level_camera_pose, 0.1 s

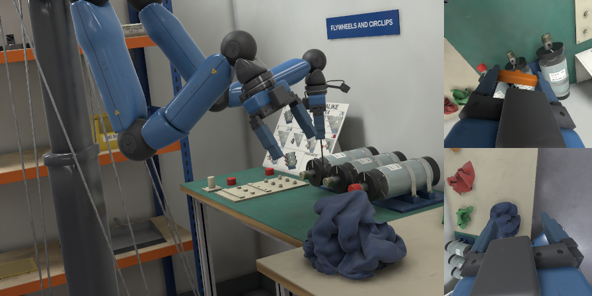R 122 232 1238, 41 90 -16, -76 24 -60, 94. L 271 333 1883, 0 100 0, 18 0 98, 75. Camera 562, -2 18 98, 99 11 0
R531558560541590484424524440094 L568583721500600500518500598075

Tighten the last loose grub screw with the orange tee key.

R530558560 L567585721501600500518500598065
